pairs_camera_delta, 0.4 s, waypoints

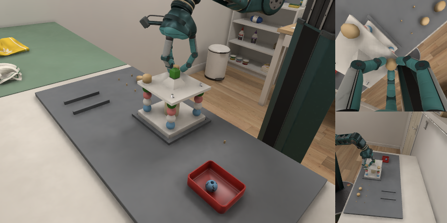R 23 -134 694, -5 83 56, 57 -44 69, 27, tips 0 -21 152, 19 11 152, -19 11 153. Base. Camera 429, 5 -83 -56

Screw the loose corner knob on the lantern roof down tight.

position x=+0 y=+0 z=+0 rotation rx=+2.3 ry=-43.5 rz=-29.4 grip=-3 thumb thumb_x=+0 thumb_y=+2 thumb_z=+1 index index_x=-1 index_y=-1 index_z=+1 middle middle_x=+2 middle_y=-1 middle_z=+0 | base forward=+0 left=+0 turn_left=+0.0
